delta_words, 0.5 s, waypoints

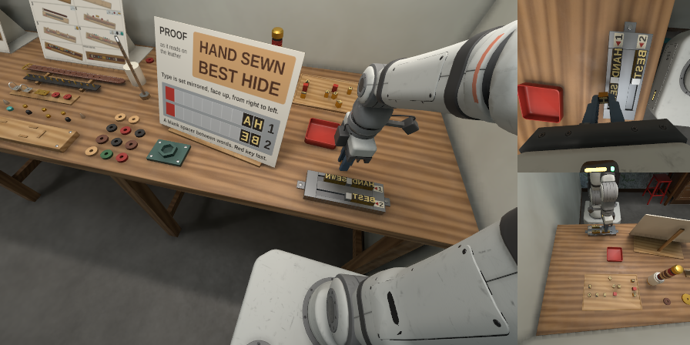R 218 463 346, 0 100 1, -8 1 -100, 17. Base. Camera 541, 0 83 56, 100 0 0

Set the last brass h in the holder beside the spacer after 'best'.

R left 10 down 13 near 67 cw 9 close 7 B500500500
